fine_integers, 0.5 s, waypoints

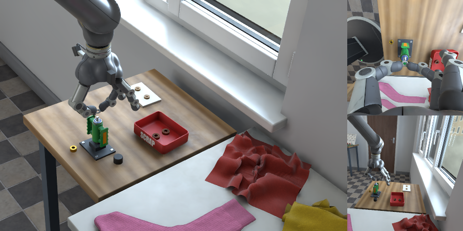R 513 -117 128, 0 0 -100, 90 -44 0, 9, tips 0 -18 158, 30 95 176, 0 15 160, -30 98 175. Base. Camera -487 -713 1007, 74 29 -60, 42 -91 8
51303,-11707,12785,-26634,-16595,-46,947,0,-1816,15769,3034,9517,17614,0,1461,15976,-3034,9782,17521,0,0,0

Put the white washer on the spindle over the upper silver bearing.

51331,-11781,11939,-26634,-16605,-1,0,0,-1415,15572,3034,9512,17637,0,875,15694,-3034,9507,17650,0,-1,-1
